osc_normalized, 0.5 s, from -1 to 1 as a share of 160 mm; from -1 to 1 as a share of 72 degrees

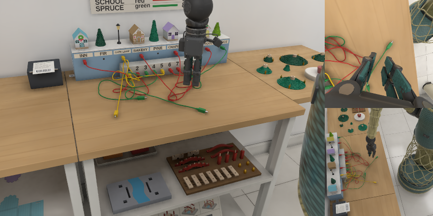R 543 -360 908, 0 1 -100, -26 96 1, 26. Camera 226 452 1299, 40 -76 -51, -88 -48 2

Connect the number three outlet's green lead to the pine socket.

[-0.183, 0.078, -0.015, -0.003, 0.000, -0.198, 0.54]
